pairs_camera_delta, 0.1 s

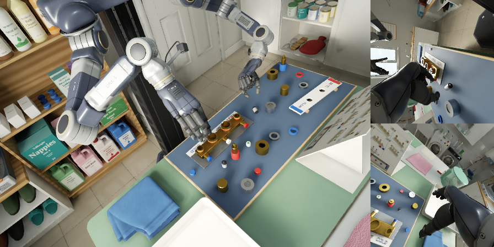R 22 -3 667, 22 66 72, 64 45 -62, 96, tips 15 -12 123, 21 106 124, 4 106 125, -13 107 122, -28 104 102. L 287 -130 992, 34 93 15, 93 -36 7, 19, tips 15 -23 125, 15 -70 126, 7 -43 74, -10 -41 66, -22 -39 59. Base. Camera 780, -22 -66 -71

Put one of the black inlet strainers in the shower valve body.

R: position x=+0 y=+0 z=+0 rotation rx=+0.0 ry=+0.0 rz=+0.0 | L: position x=+5 y=+4 z=+8 rotation rx=-4.4 ry=+7.9 rz=+5.2 grip=+1 thumb thumb_x=+0 thumb_y=+0 thumb_z=+0 index index_x=+0 index_y=+0 index_z=+0 middle middle_x=+0 middle_y=+0 middle_z=+0 ring ring_x=+0 ring_y=+0 ring_z=+0 little little_x=+0 little_y=+0 little_z=-1 | base forward=+0 left=+0 turn_left=+0.0
